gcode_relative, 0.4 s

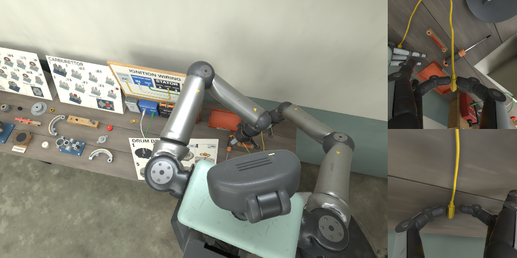R 610 -96 4, 10 12 -99, -49 87 5, 23, tips 0 -22 129, 23 102 130, 0 19 131, -23 98 133. L 422 23 165, 12 10 -99, -83 56 -4, 7, tips 0 15 128, 23 -78 145, 0 -10 130, -23 -78 145. Base. Camera -12 109 1208, 36 13 -93, 35 -94 0

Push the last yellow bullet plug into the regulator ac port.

T1 G91 G1 X0.0 Y-0.4 Z-5.6 A0.0 B0.0 C-0.4 S22.9
T1 M100 (thumb) 0.0 -0.3 1.0
T2 G91 G1 X-0.3 Y-0.1 Z0.1 A0.0 B0.0 C0.0 S0.0
